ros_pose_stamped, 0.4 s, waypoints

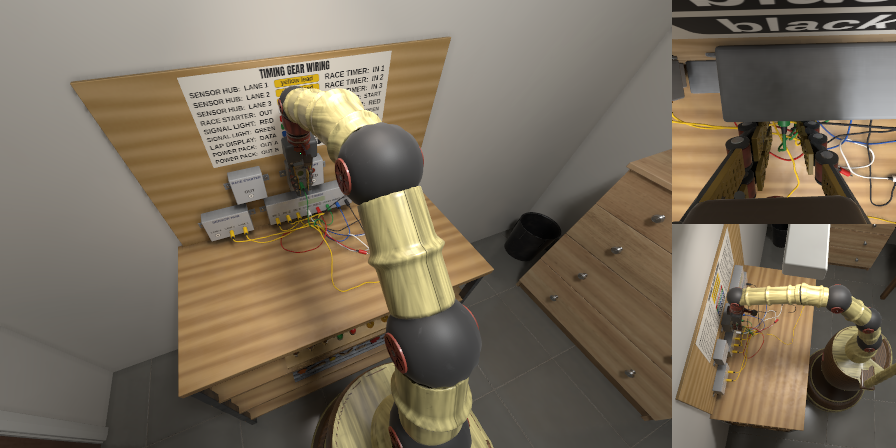R 724 10 208, 8 0 -100, 2 -100 0, 28. Base. Head -22 48. Camera 52 162 778, 62 -25 -74, -37 -93 0
pose: {position: {x: 0.7236, y: 0.0103, z: 0.2076}, orientation: {x: -0.999, y: -0.011, z: -0.038, w: 0.001}}
gripper: {position: 0.0283}
base: {forward: 0.0000, left: 0.0000, turn_left: 0.000}
head: {pan: -0.378, tilt: 0.835}

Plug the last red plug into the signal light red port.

pose: {position: {x: 0.6712, y: 0.0088, z: 0.2298}, orientation: {x: -0.999, y: 0.005, z: -0.038, w: 0.000}}
head: {pan: -0.376, tilt: 0.835}
